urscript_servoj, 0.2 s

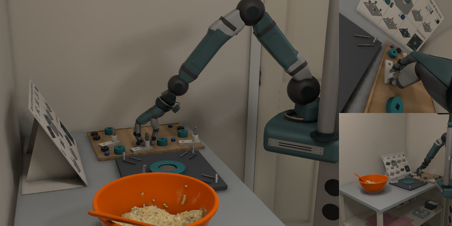R joints -30 30 112 1 0, 538 298 40, 0 0 -100, 86 51 0, 15, tips 15 32 125, 24 61 126, 6 62 125. Torso joints 609. Base. Camera -313 1590 606, 48 -83 -28, -86 -50 0
servoj([-0.5309, 0.5297, 1.9563, 0.0099, 0.0002])
rq_move(215)
set_thumb([0.015, 0.032, 0.125])
set_index([0.024, 0.061, 0.126])
set_middle([0.006, 0.062, 0.125])
set_torso([0.609])
set_base([0.000, 0.000, 0.0000])

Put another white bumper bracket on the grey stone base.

servoj([-0.5326, 0.5177, 1.9539, 0.0244, 0.0014])
rq_move(254)
set_thumb([0.016, 0.040, 0.123])
set_index([0.023, 0.056, 0.125])
set_middle([0.006, 0.060, 0.125])
set_base([0.000, 0.000, 0.0005])
